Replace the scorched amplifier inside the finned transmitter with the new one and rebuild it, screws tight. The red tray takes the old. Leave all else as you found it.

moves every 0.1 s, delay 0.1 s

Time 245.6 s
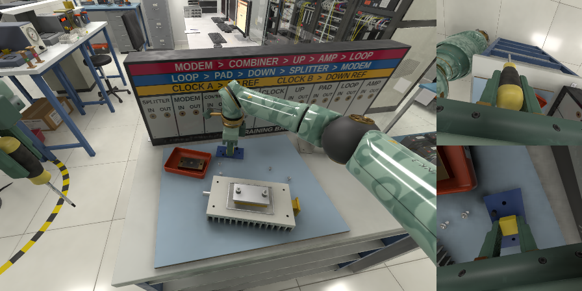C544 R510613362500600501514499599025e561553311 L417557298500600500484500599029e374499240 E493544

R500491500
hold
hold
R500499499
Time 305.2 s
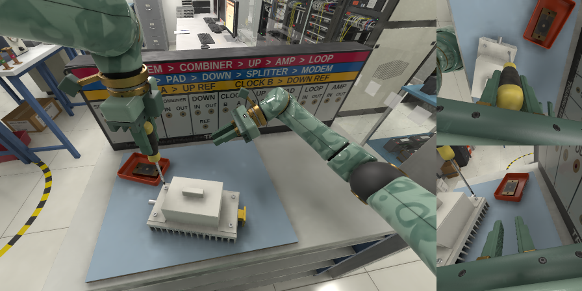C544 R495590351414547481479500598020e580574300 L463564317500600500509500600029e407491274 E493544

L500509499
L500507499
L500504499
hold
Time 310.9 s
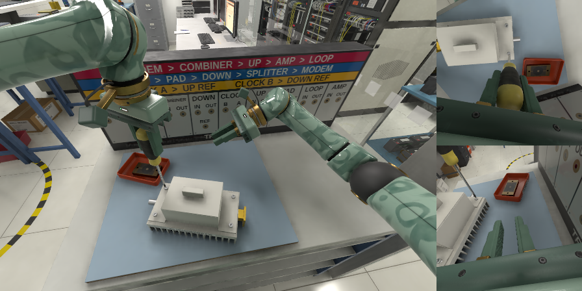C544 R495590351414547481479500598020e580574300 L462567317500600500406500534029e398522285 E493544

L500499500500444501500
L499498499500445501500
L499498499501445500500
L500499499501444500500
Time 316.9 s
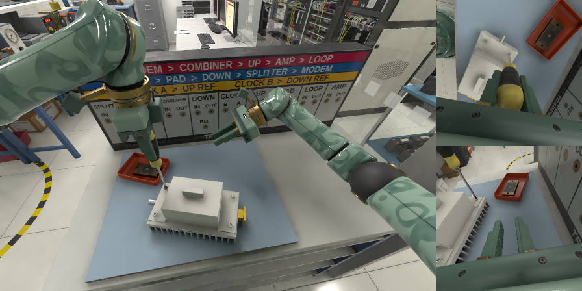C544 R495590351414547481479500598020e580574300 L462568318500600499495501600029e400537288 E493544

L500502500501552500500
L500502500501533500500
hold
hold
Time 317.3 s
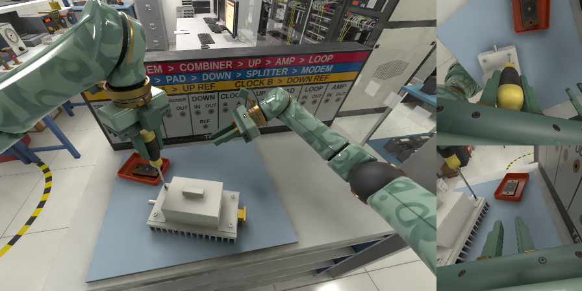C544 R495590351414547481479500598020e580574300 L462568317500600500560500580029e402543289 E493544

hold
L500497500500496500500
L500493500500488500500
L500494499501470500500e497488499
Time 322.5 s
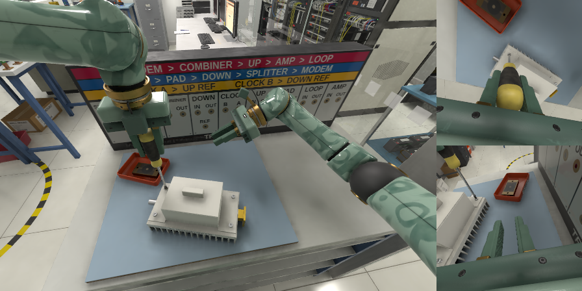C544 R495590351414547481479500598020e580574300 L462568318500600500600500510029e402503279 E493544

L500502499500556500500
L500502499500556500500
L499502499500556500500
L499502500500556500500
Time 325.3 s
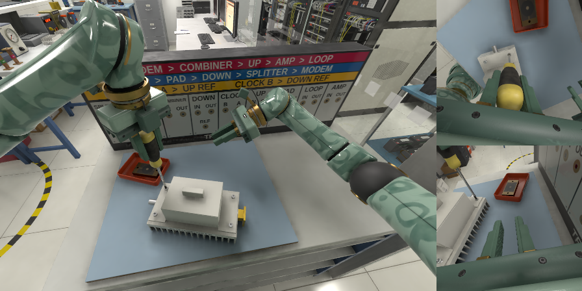C544 R495590351414547481479500598020e580574300 L462569317501600500561499579029e402544289 E493544

L500501499500499500500
L500498499500495500500
L500494499500488500500
L500493499500471500500
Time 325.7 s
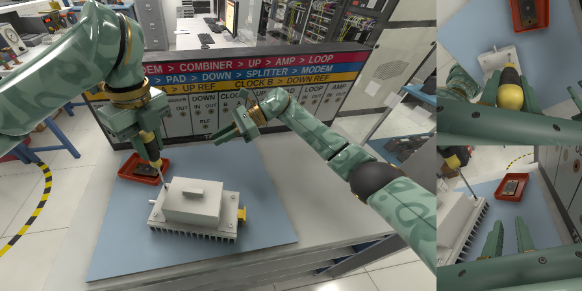C544 R495590351414547481479500598020e580574300 L462569317500600500560500580029e402543289 E493544

L500496499500454501500e495484498
L500498500500446500500
L500499500500444500500
L500499500500444500500
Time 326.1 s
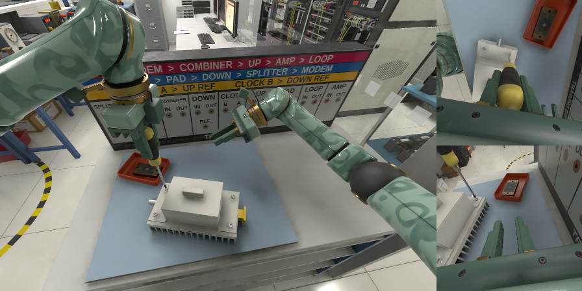C544 R495590351414547481479500598020e580574300 L462567317500600500513500599029e401536288 E493544

L499499500500445501500
L499499500500445501500
L500499500500444500500
L500499499501444500500
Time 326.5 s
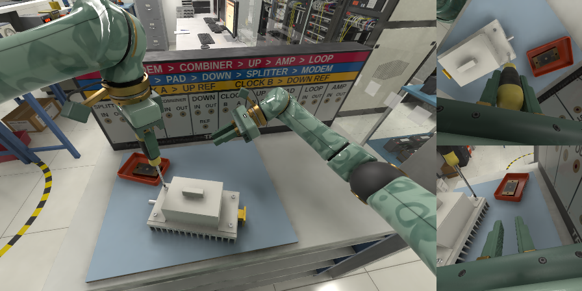C544 R496590351414547481479500598020e580574300 L462567318500600499435500576029e399527286 E493544

L499499499500444501500
L499499499500445501500
L500499500500444500500
L500499500500444500500
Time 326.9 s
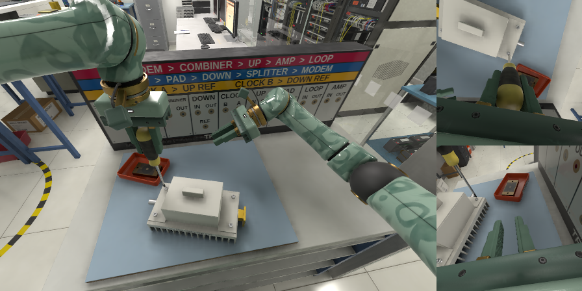C544 R496590351414547481479500598020e580574300 L462567318500600500400500492029e398518283 E493544

L499498500500444500500
L500498499500445501500
L500499499500445501500
L500499500500444501500
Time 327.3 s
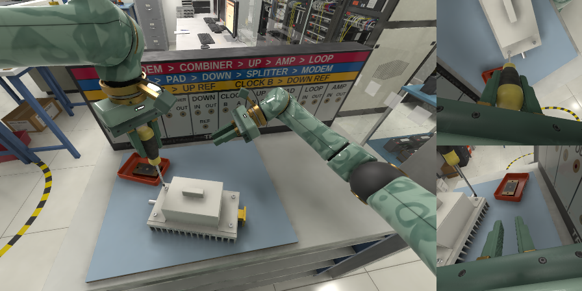C544 R496590351414547481479500598020e580574300 L461567318500600500439500421029e399509281 E493544

L500499500500444500500
L499499500500444500500
L499499499500445500500
L500499499500445501500
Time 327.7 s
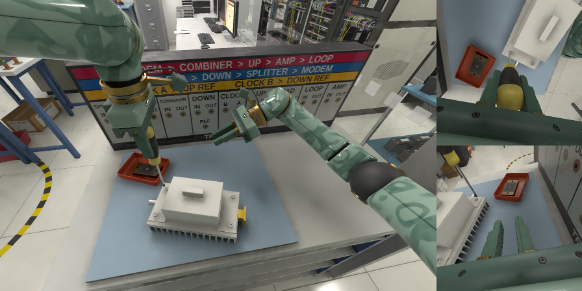C544 R495590351414547481479500598020e580574300 L461567318500600500519500402029e402500278 E493544

L500499500500444501500e509485495
L500499500500445500500e505492497
L499499500500445500500e501497498
L499499499500444500500e499501500
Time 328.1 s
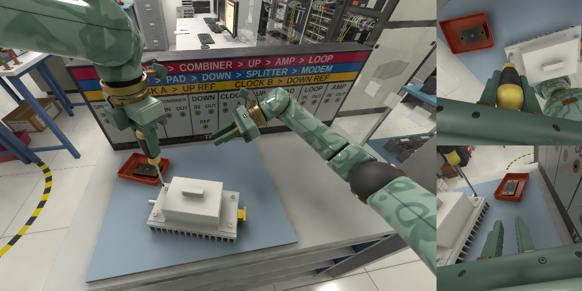C544 R495590351414547481479500598020e580574300 L461567318500600500585500448029e405494276 E493544

L500499500500445500500e499502501
L500499500500444500500e501499500
L500499499500444500500e501498499
L499499499500444500500e500500500
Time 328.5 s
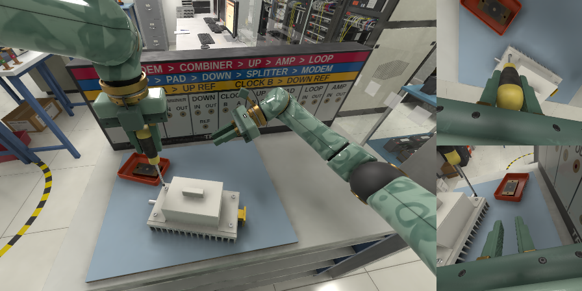C544 R496590351414547481479500598020e580574300 L461567318500600500596500528029e406494275 E493544

L499499500500449500500e499501500
L500499500500468500500
L500499499500488500500
hold
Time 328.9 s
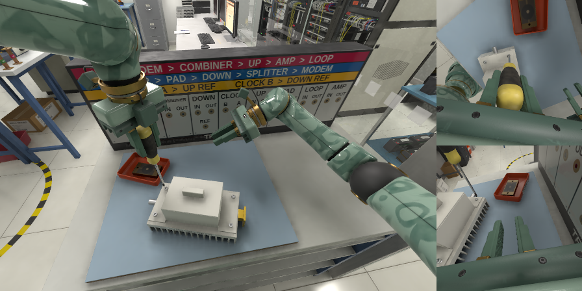C544 R495590351414547481479500598020e580574300 L461567318500600500556500583029e406493275 E493544

hold
L503500498500500501500
L505502497
L504503497
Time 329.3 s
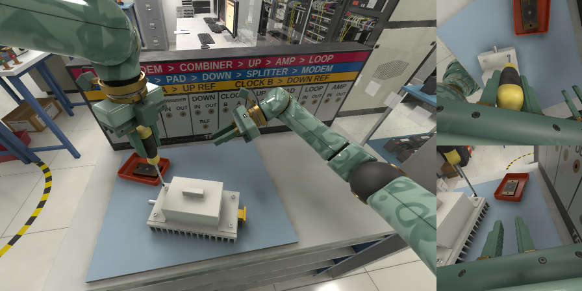C544 R496590351414547481479500598020e581574300 L461567318500600500554500584029e406493275 E493544

L501504498
L500504499500502500500
L500503499500505500500
L500502499500509500500
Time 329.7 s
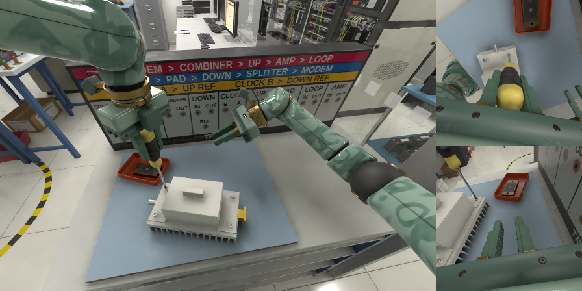C544 R496590351414547481479500598020e580574300 L462568318500600500555500583029e407493276 E493544

L500502499500516500500
L500502500500532500500
L500502500500548499500
L499502500500554499500
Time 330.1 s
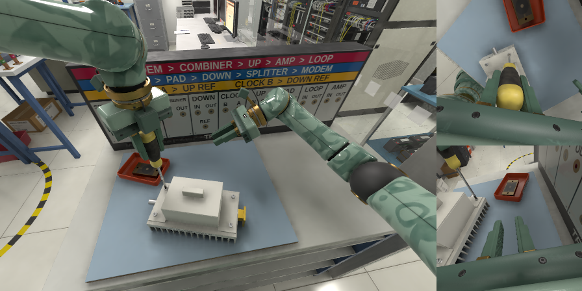C544 R495590351414547481479500598020e580574300 L462568318499600500576500565029e405496277 E493544

L499502499500556499500
L499502499500556500500
L500502499500555500500
L499502499499556500500
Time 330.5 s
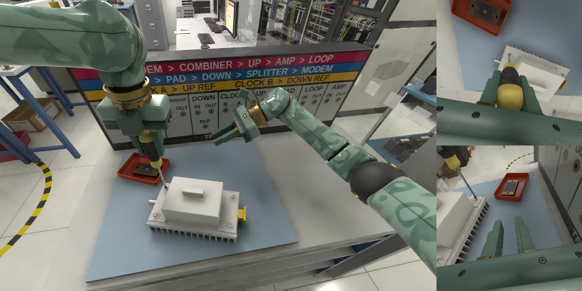C544 R495590351414547481479500598020e580574300 L462569317500600501599500489029e401506280 E493544

L499502499499556500500
L499502499500556500500
L499502499500556500500
L499502499500556501500
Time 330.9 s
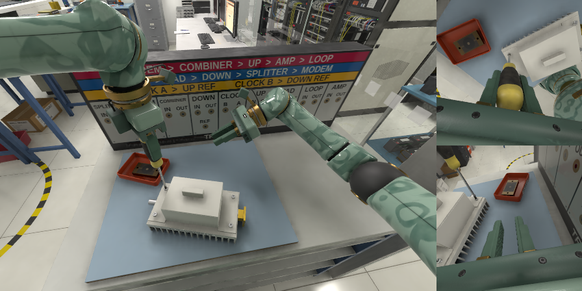C544 R495590351414547481479500598020e580574300 L462569317500600500559500420029e398515283 E493544

L499502500500556501500e500526507
L499502500500556500500
L499502500500556500500
L499502499500556500500
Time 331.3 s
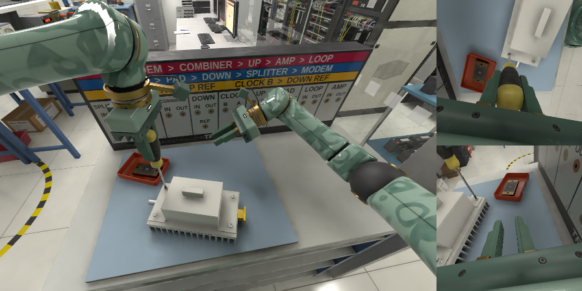C544 R495590351414547481479500598020e580574300 L462569317500600500481500402029e398524285 E493544

L500502499500556500500
L500502499500556500500
L499502499500556500500
L499502499500556500500e502516502
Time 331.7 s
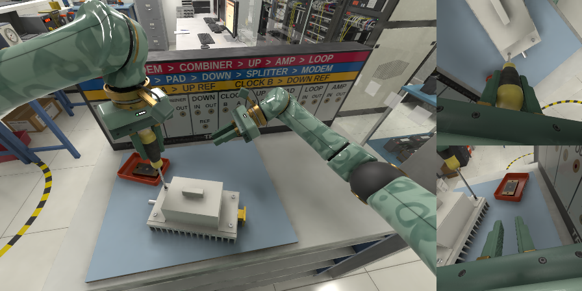C544 R495590351414547481479500598020e580574300 L462569317500600500421500439029e399532287 E493544

L499502499500556500500e501508501
L499502499500556500500e500502500
L499502500500556500500e500500500
L499502500500556501500e500500500
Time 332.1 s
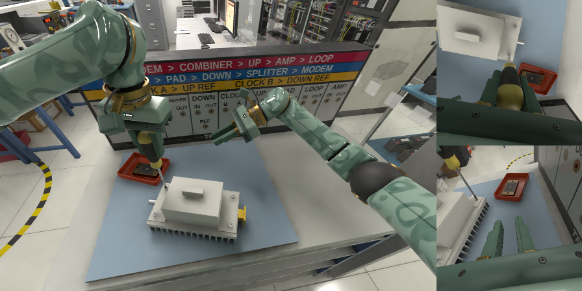C544 R495590351414547481479500598020e580574300 L462569317500600500402500518029e400536287 E493544

L499502499500555501500e500500500
L499502499500555501500e500500500
L499502500500556500500e500502500
L499502500500556501500
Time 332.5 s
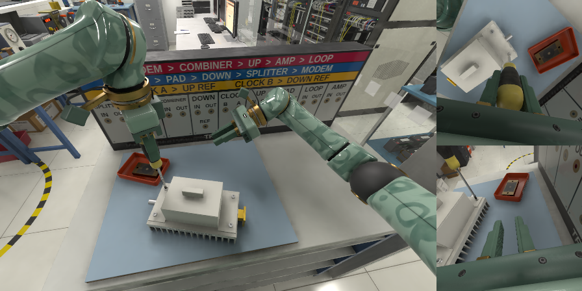C544 R495590351414547481479500598020e580574300 L462569317500600501455500589029e400536287 E493544

L499502500500556501500
L499502500500555500500
L499502500500552500500
L500502499500533500500
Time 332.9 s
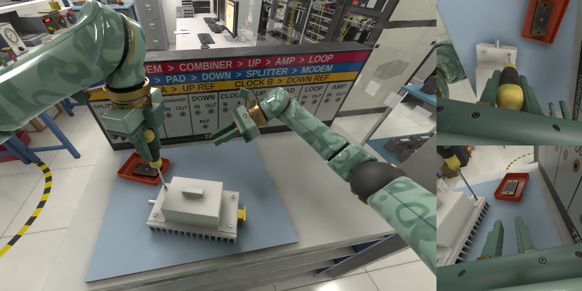C544 R495590351414547481479500598020e580574300 L462569317500600500526500597029e401541288 E493544

L500502499500513500500
hold
hold
L500497500500495500500
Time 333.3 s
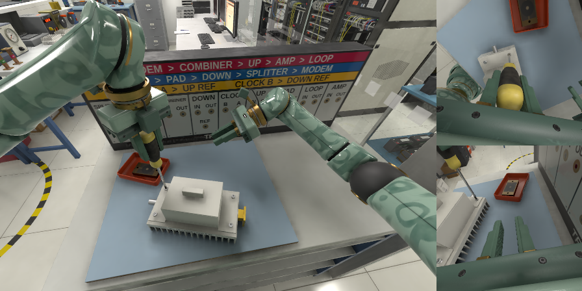C544 R495590351414547481479500598020e580574300 L462569317500600500561500579029e402543289 E493544

L500493500500488500500
L500493499500472500500
L500497499500456500500e496486498
L500499499500449500500
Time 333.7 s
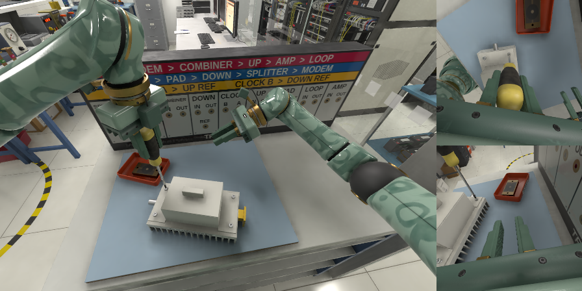C544 R495590351414547481479500598020e580574300 L462567317500600500543500590029e402540288 E493544

L501499499500448500500
L501499499501448500500
L501499499501449501500
L501499498500448500500
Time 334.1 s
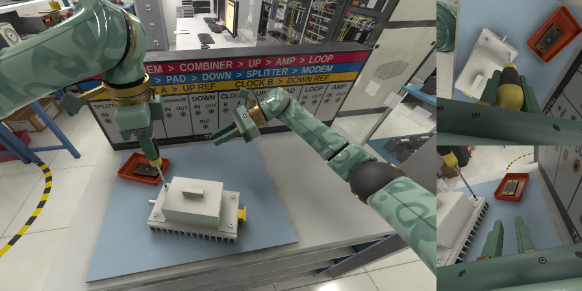C544 R495590351414547481479500598020e580574300 L462567317500600500467500594029e400532287 E493544

L501499499500448500500
L501499499500448500500
L501498499500448500500
L501499499500448500500
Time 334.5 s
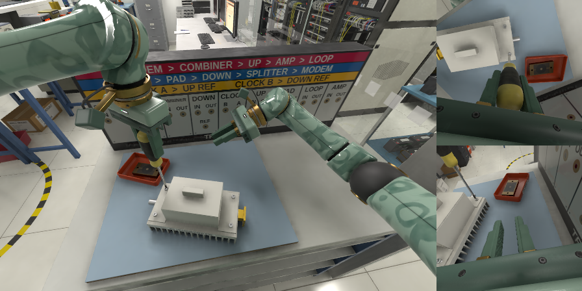C544 R495590351414547481479500598020e580574300 L463567317500600500410500543029e399523285 E493544

L501499499500448501500
L501499499500448501500
L501499498500448500500
L501499498501448500500
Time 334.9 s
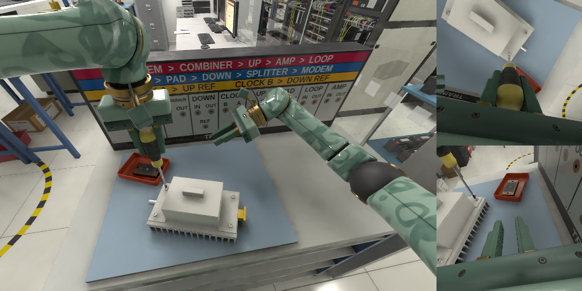C544 R495590351414547481479500598020e580574300 L463567317500600500403500477029e400514283 E493544

L501499499500452501500
L501499499500470500500
L500499500500489500500
hold
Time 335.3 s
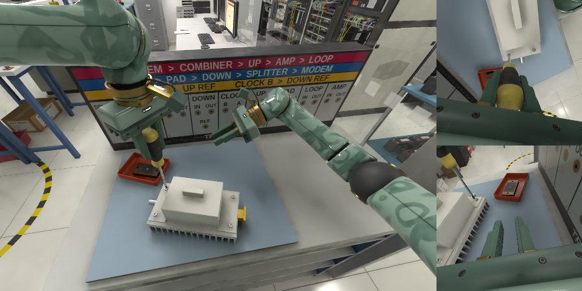C544 R495590351414547481479500598020e580574300 L464567317500600500445500417029e401507281 E493544

hold
L499500500
L498501501
L498503501
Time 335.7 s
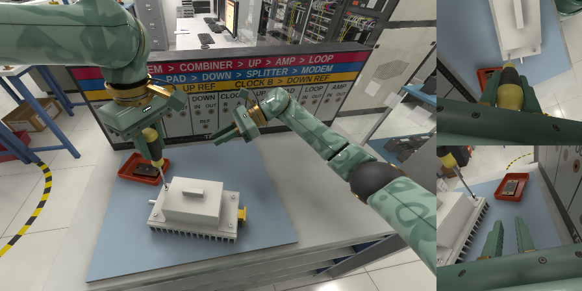C544 R495590351414547481479500598020e580574300 L463567317500600500446500416029e401507281 E493544

L499504500
L500504499500502500500
L500503499500505500500
L500502499500510500500
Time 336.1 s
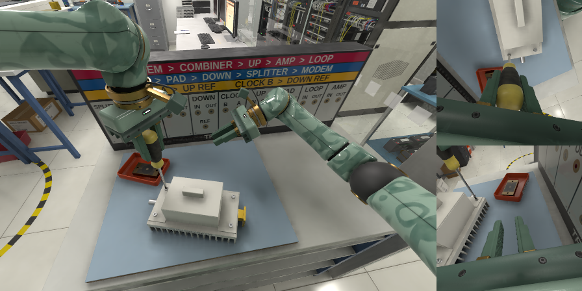C544 R495590351414547481479500598020e580574300 L463569317500600500445500416029e400508281 E493544

L500502499500516499500
L500502499500531499500
L500502499500545499500
L500502500500551499500
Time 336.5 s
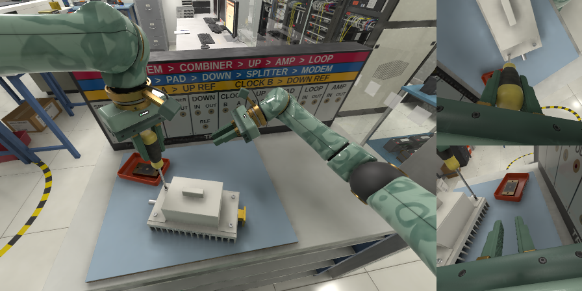C544 R496590351414547481479500598020e580574300 L463569317500600500425500434029e399511282 E493544

L500502500500549499500
L500502499500532499500
hold
hold
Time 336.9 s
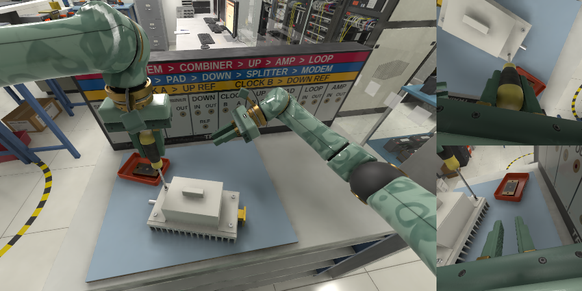C544 R495590351414547481479500598020e580574300 L463569317500600500401500489029e399518284 E493544

L501502500500503500500
hold
L500502500500506499500
L500502499500524499500
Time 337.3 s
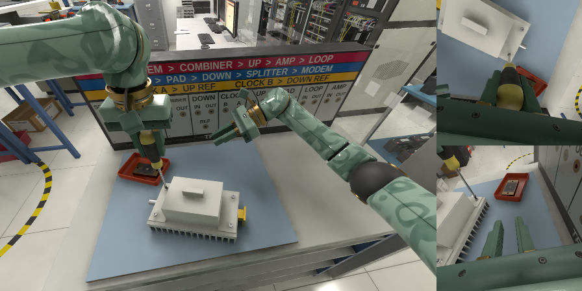C544 R495590351414547481479500598020e580574300 L463569317499600500400499491029e399519284 E493544

L501502499500540499500
L501502499500532499500
L501502499501515499500
hold
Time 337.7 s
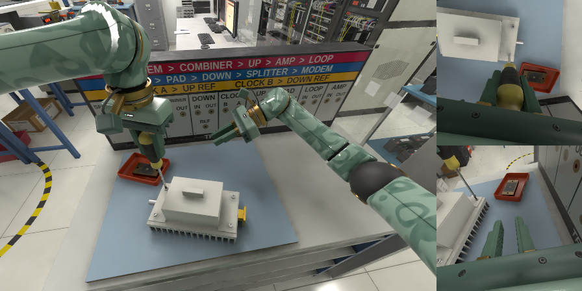C544 R495590351414547481479500598020e580574300 L462569317499600500404499528029e399522285 E493544

hold
L501501500500499499500
L501500500500495499500
L501494500500495499500
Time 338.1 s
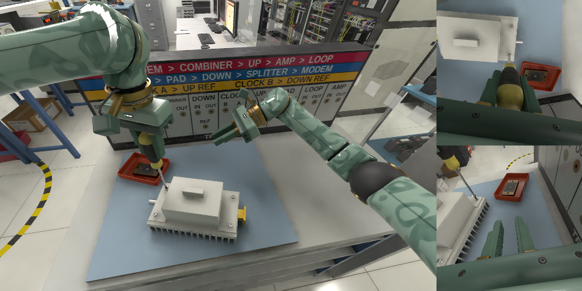C544 R495590351414547481479500598020e580574300 L463569317499600500404499529029e398523285 E493544

L501486500500494500500
L500475499500478500500
L500468499500459500500
L501464499500450500500
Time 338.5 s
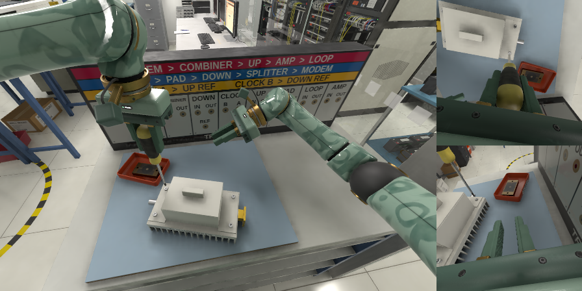C544 R495590351414547481479500598020e580574299 L463563317500600500401500511029e399517284 E493544

L504464499500448501500
L511469498500448501500
L520477497500448501500
L528486495500448500500
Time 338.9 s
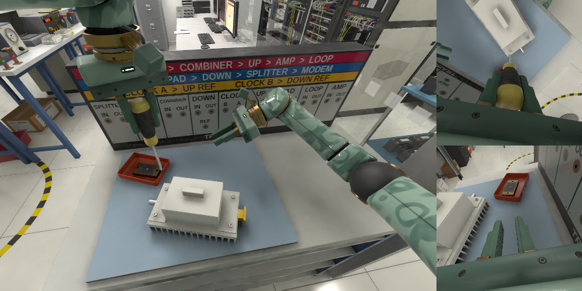C544 R496590351414547481479500598020e580574300 L465549317500600500421500439029e404499278 E493544

L533492495501448500500
L535496494501448501500
L536498494500448500500e534485499
L537499494500448500500e528499507
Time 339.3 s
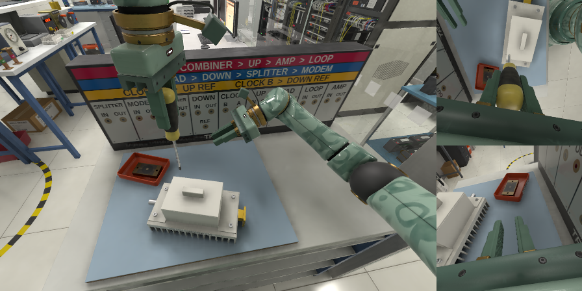C544 R495590351414547481479500598020e580574300 L478545315499600500487500401029e418487275 E493544

L536500494500448500500e525507512
L536500494501448500500e525509513
L536501494501448500500e525510512
L534502494500448500500e525510510
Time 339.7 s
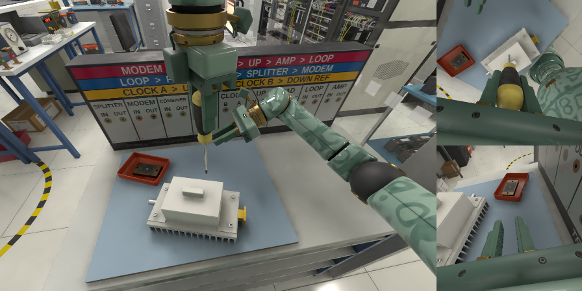C544 R496590351414547481479500598020e580574300 L494545312499600500560501420029e430487279 E493544

L530505495500447499500e523509508
L520512496501448499500e514508506
L510518497501448500500e507507505
L503521498500448500500e502507505
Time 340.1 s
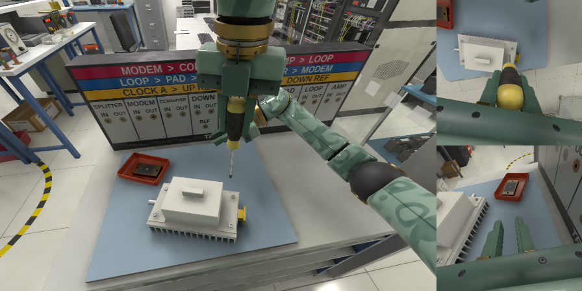C544 R495590351414547481479500598020e580574300 L507548310500600500599500486029e440491283 E493544

L501522500500447500500e502503502
L500521500500448500500
L499520499501448500500
L498519499501448500500
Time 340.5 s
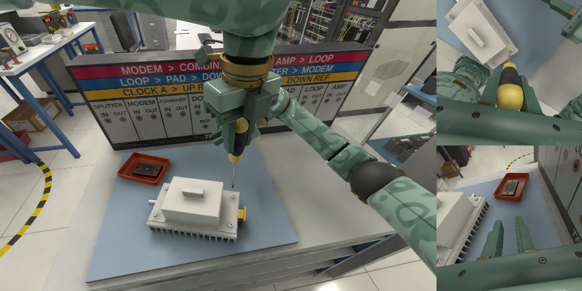C544 R496590351414547481479500598020e580574299 L508557310500600500580500560029e442492283 E493544

L498517500500451500500
L498510500500470500500
hold
L500499499500499500500
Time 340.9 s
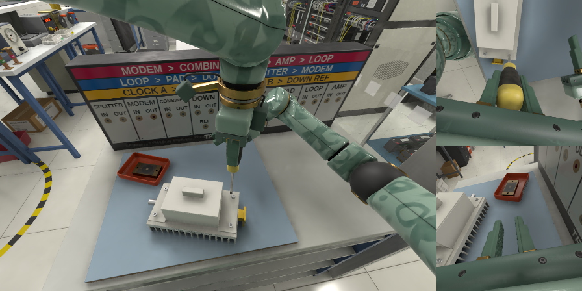C544 R495590351414547481479500598020e580574300 L507565310500600500527500596029e445488280 E493544

L500499499500500500500
hold
hold
L503502499500500500500
L507505499
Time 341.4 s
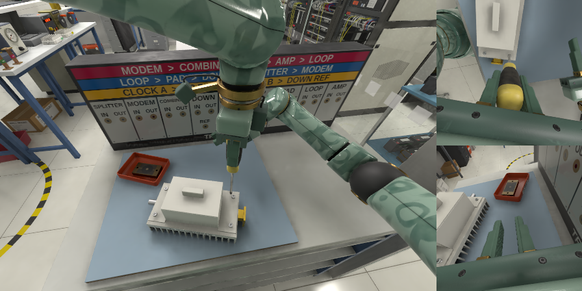C544 R495590351414547481479500598020e580574300 L507565310500600500526500597029e445488280 E493544

L506507499
L502507500
hold
hold
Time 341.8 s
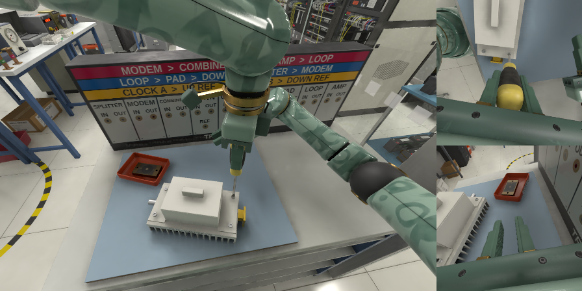C544 R495590351414547481479500598020e580574300 L509567310500600500526500597029e447489281 E493544

hold
L500503499500509500500
L500504499500519500500
L500504499500534499500
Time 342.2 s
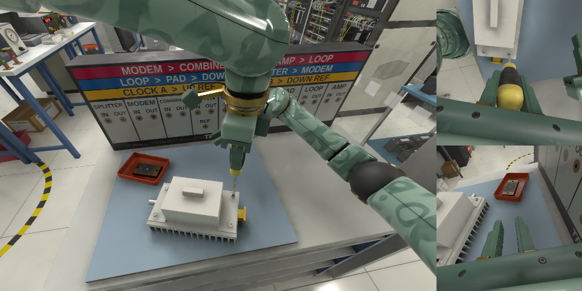C544 R495590351414547481479500598020e580574300 L509567311500600500530500595029e447490281 E493544

L499504500499547499500
L500504500499552499500
L500504499499553499500
L500504499500553499500
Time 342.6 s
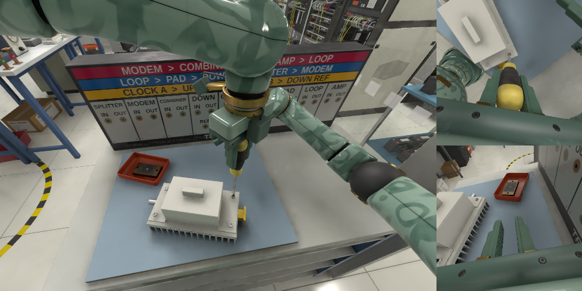C544 R495590351414547481479500598020e580574300 L509567310500600500580500560029e443497286 E493544

L500504499499554499500
L500504500499554500500
L500503499499554500500
L499503499499553499500
